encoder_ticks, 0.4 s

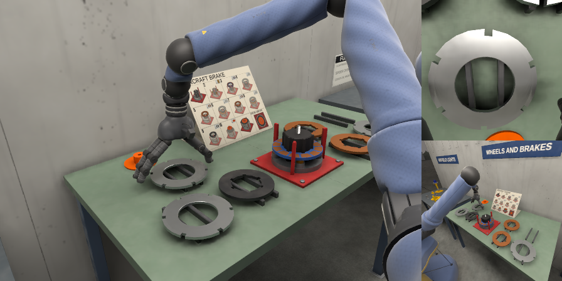R joints -21 133 17 112 -58 33 82, 666 -482 30, 5 8 -100, 57 81 10, 152, tips 0 -119 157, 15 118 161, -15 118 161. Torso joints 305. Base. Camera 244 291 513, 34 -85 -41, -94 -35 -4
1814,3556,2239,3321,1386,2426,2984,152,0,-119,157,15,118,161,-15,118,161,305,0,0,2048

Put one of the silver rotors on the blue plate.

1805,3550,2242,3327,1396,2411,2993,152,0,-119,157,15,118,160,-15,118,161,305,0,0,2048
